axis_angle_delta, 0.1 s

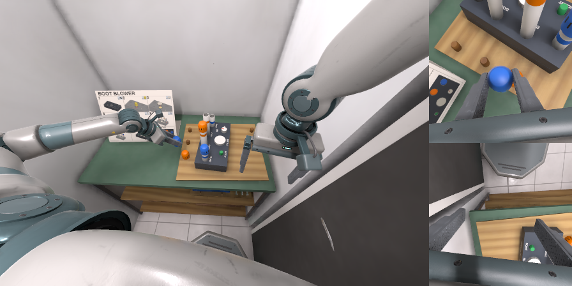R 353 -74 327, 0 0 -100, 0 100 0, 128. L 537 333 134, 43 -33 -84, -62 -79 0, 43. Camera 127 23 707, 61 16 -78, 26 -97 0

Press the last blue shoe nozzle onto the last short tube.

right position: 0.0 0.0 0.0; rotation: 0.42 0.90 -0.09 0.1
left position: 6.1 -0.1 3.1; rotation: -0.01 -0.03 1.00 5.5; gripper: 3.2
